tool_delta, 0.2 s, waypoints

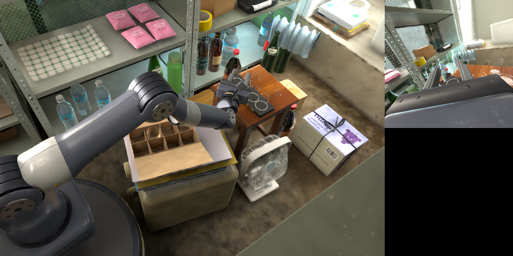R 216 749 818, 36 -2 93, 93 -1 -36, 44. Base. Camera 1298, 4 80 60, 100 -5 0

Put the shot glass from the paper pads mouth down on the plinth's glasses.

R499502519500500500495 B500500500
